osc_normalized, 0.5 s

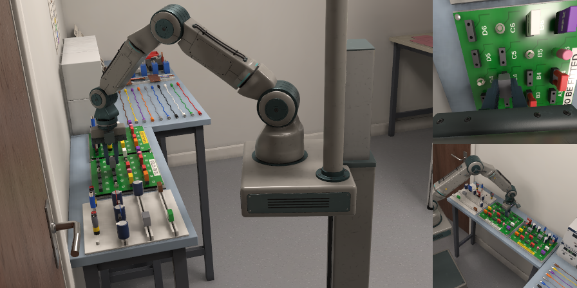R 614 -136 53, 1 0 -100, -95 -32 -1, 19. Base. Camera 104 1454 725, 9 -93 -36, -100 -7 -6

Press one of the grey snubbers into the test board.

[-0.002, 0.001, -0.062, 0.000, 0.000, 0.000, 1.00, 0.000, 0.000, 0.000]
